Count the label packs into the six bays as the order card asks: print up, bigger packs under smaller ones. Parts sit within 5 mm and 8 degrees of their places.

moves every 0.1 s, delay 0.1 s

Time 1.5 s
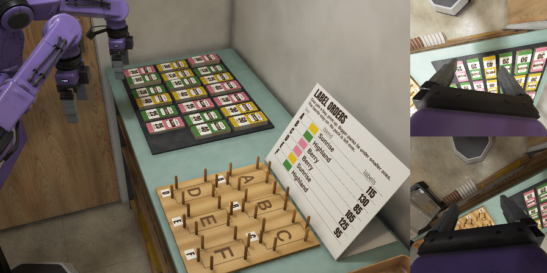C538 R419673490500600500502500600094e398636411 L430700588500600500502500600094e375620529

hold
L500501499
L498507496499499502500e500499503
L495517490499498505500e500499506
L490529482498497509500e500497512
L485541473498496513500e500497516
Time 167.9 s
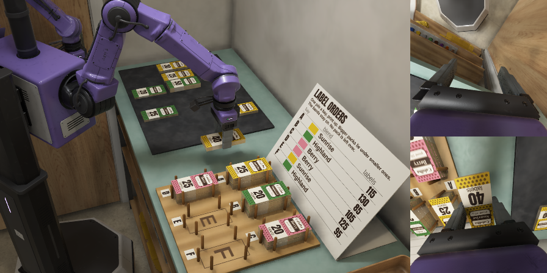C538 R516724516500600501467499594057e449618522 L378731627500600500436500577094e319618622

R496500427e507503490
R493500427e508504489
R489500427e508505489
R487500428e509506488
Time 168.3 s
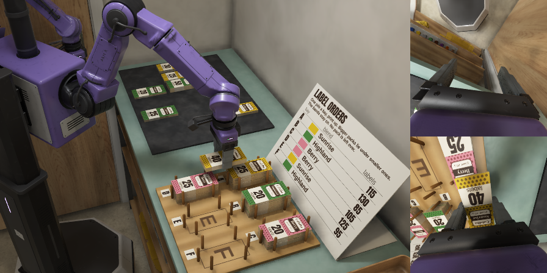C538 R515724496500600501467499594057e451619519 L378731627500600500436500577094e319618622

R483501429e510507487
R481502430e512508487
R479504434e516510490
R480505440e520512494
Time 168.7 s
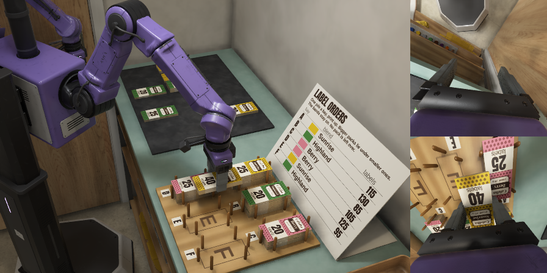C538 R509725471500600501467499594057e455622513 L378731627500600500436500577094e319618622

R483507454e521513498
R488508467e519512501
R492507482e515510503
R496505492e511507504
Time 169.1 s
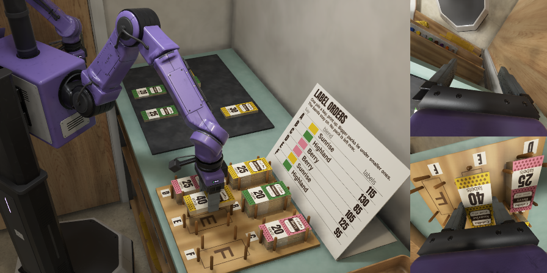C538 R504728458500600500467500594057e461626513 L378731627500600500436500577094e319618622

R499503498500500500500e507504504
hold
R500500500
hold
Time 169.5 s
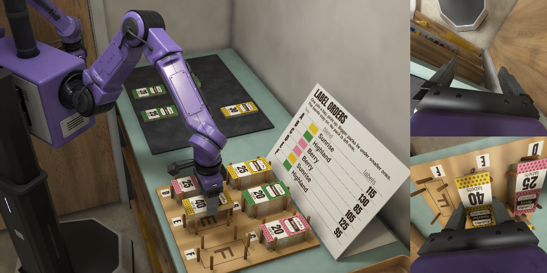C538 R504729457500600500467500594057e462627514 L378731627500600500436500577094e319618622

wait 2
R500502501
R500507501e507504503
R500516501e513510504
R500525501e519515505
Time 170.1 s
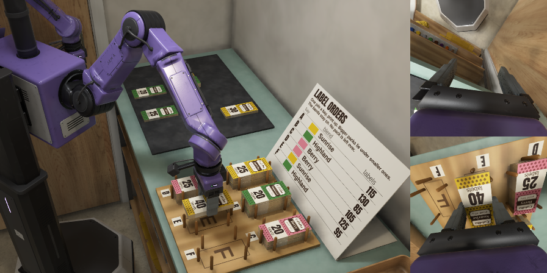C538 R504730457500600500467500594057e464628514 L378731627500600500436500577094e319618622

R500531500e522518503
R500532500e522519502
R500527500e518516502
R500520500e514513502
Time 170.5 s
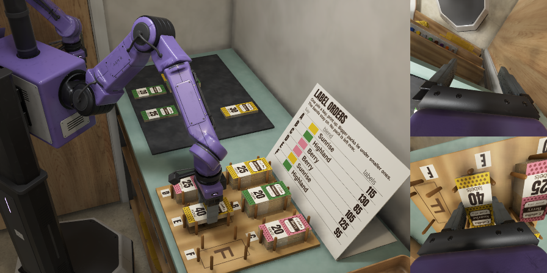C538 R504739457500600500467500594057e471634515 L379731627500600500436500577094e319618622

R500512500
R500507500500500500512
hold
hold
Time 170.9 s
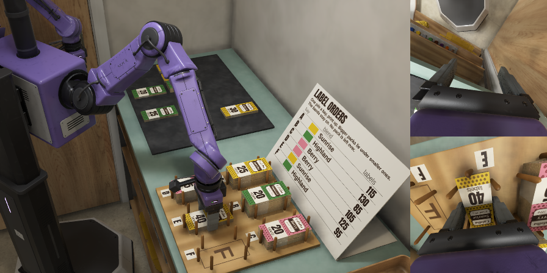C538 R504743458500600500467500594069e473636515 L378731627500600500436500577094e319617622

Re496497496
Re492494491
R499498500e489492488
R499490499e491492497
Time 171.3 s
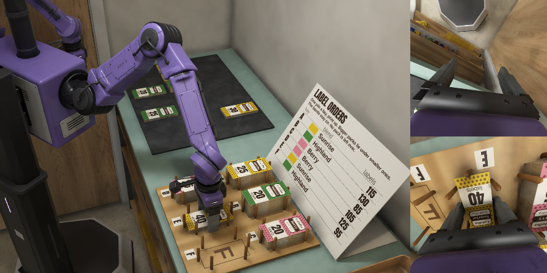C538 R504744458500600500467500594069e472635513 L378731627500600500436500577094e319618622

R499480500e495493510
R500465506e495491525
R502454514e489486533
R504454531e482482540
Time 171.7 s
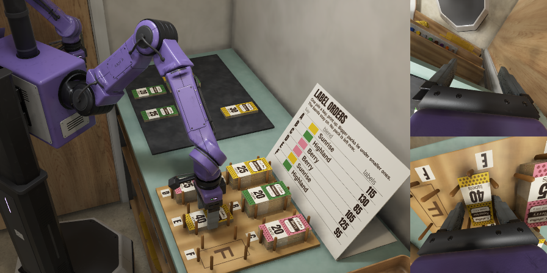C538 R504737458500600500467500594069e469632518 L379731627500600500436500577094e319618622

R505461547500500499500e477482544
R505473561e475484548
R505484569501500499500e474488549
R505492573501500499500e474492547
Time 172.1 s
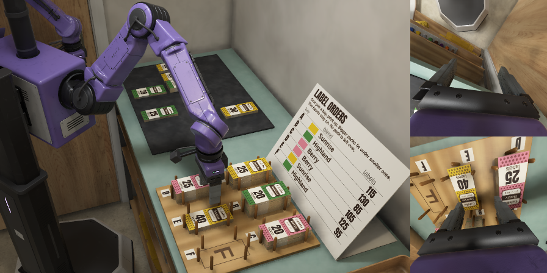C538 R505726470501600500467501594069e464627529 L378731627500600500436500577094e319618622

R504498574502500498500e474495544
R503500574
R502501574502500498500
R501501574
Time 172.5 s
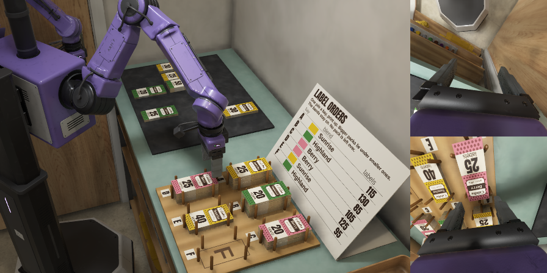C538 R507724496503600501467500594069e453625547 L378731627500600500436500577094e319618622

R499501574502500498500e467502536
R498501574502499498500e466503533
R496501574502500497500e464502528
R495501574
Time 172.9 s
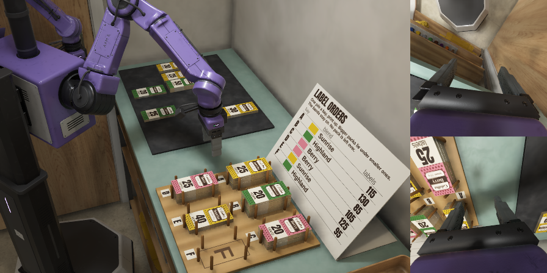C538 R507724516505600501467500594069e445625556 L378731627500600500436500577094e319618622

R495501574502500497500
R494501573e466503518
R493502574502500497500e469499507
R491501574502500497500e473494497
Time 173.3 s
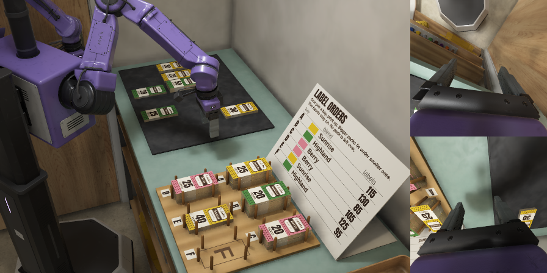C538 R506724542509600502467501594069e431627565 L378731627500600500436500577094e319618622

R489501574502500497500e478490490
R488500573502500497500e484490488
R488500573502500497500e490491489
R487500573502500497500e494494491
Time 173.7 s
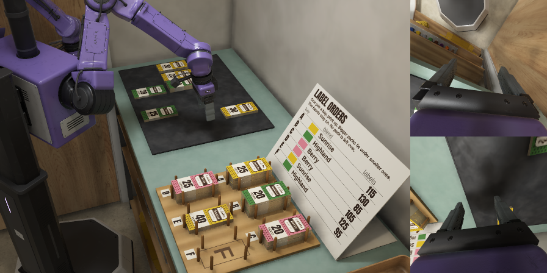C538 R502725565512599503467501594069e425624563 L378731627500600500436500577094e319618622

R486500574502499497500e498496494
R484500574502499497500e501498496
R482500573502499497500e504500499
R481500572502500497500e507502503
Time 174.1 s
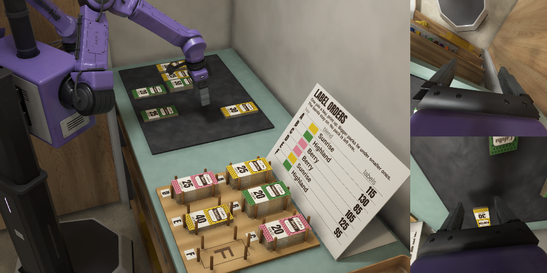C538 R498725588515599504467501594069e424624562 L378731627500600500436500577094e319618622

R480500572503500498500e509504506
R479500572503500498500e510507509
R478500571502500498500e512509511
R477500570502500497500e513512514
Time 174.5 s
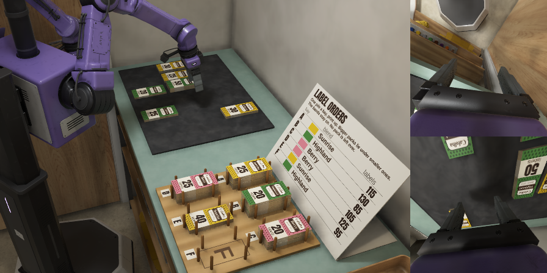C538 R492725611518598506467500594069e427626565 L378731627500600500436500577094e319618622

R476500570e514514516
R475500569502500497500e515517519
R473501569e516521521
R472501568502500498500e517525523
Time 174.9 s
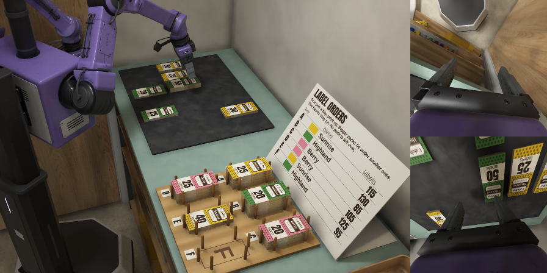C538 R485725631520598506467501594069e430629569 L378731627500600500436500577094e319618622

R471501568502500498500e517530525
R471503567e517535527
R470505566501499498500e516543530
R470511563501499498500e514551532
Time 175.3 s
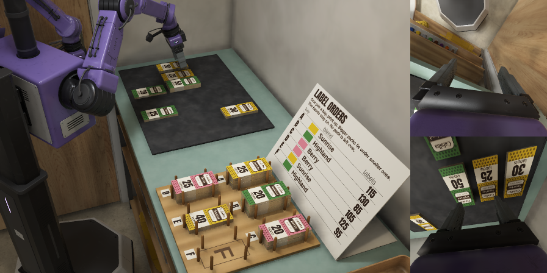C538 R476725652522597507467500594069e436638577 L378731627500600500436500577094e319618622

R472516558502500498500e508557533
R479520544e503551526
R486522528e504540518
R493518514
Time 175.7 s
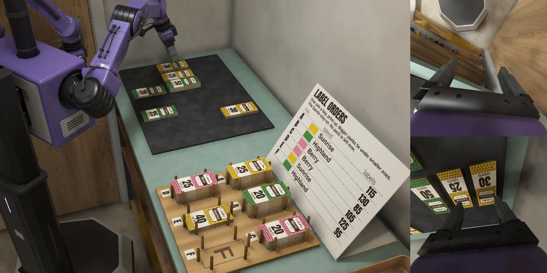C538 R466730673524597508467500595069e439658588 L378731627500600500436500577094e319618622

R497513505
hold
hold
hold
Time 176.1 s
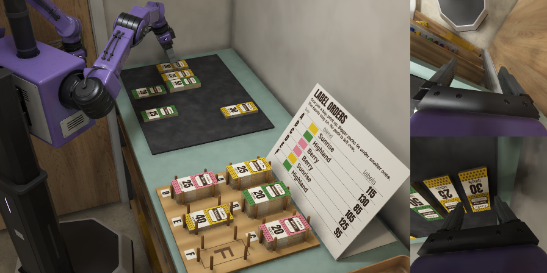C538 R465734675524597509467500594069e440662589 L378731627500600500436500577094e319618622

hold
R499507500
R498513499
R498520499
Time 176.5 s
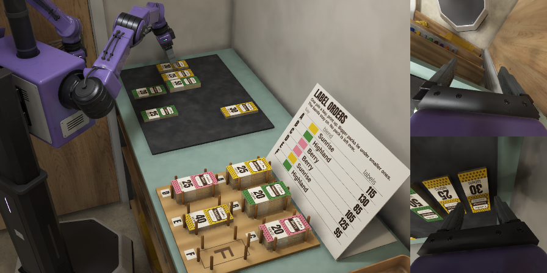C538 R465736675524597509467499594069e440662589 L378731627500600500436500577094e319618622

R499521500
R500520500
R500517500
R500513500
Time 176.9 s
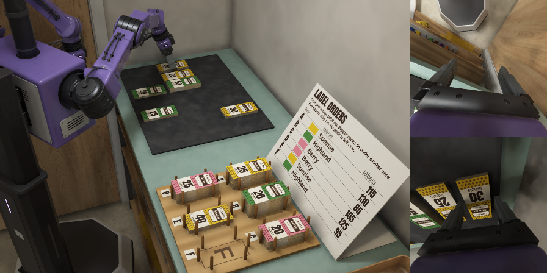C538 R465742675524597509467500594069e440664590 L378731627500600500436500577094e319618622

R500508500
hold
hold
hold
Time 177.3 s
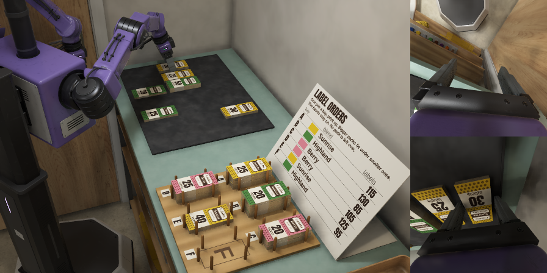C538 R465744675524597509467500594069e440666591 L378731627500600500436500577094e319618622

R500500500500500500460
R500500500500500500460
R499500500500500500460
R500500500500500500490
R500495500500500500490
R500486499500500500490
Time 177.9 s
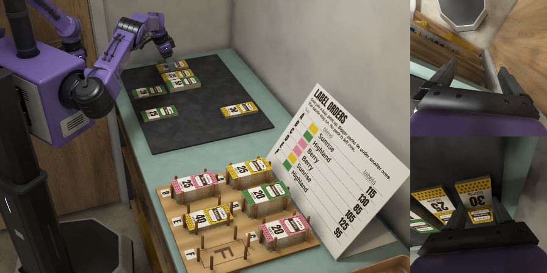C538 R465744675524597509467499594057e440666591 L378731627500600500436500577094e319618622

R502471496
R505456490
R511450477
R519452462
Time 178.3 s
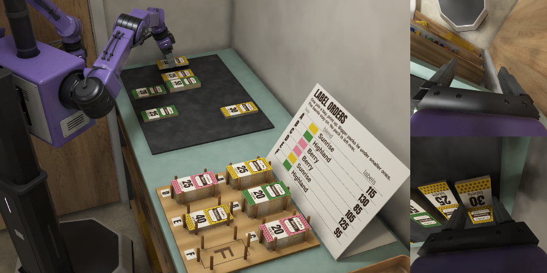C538 R466735673525596509467499594057e440657587 L378731627500600500436500577094e319618622

R526462447499500500500e517440458
R529474437e519444452
R530485431e520451449
R530493428
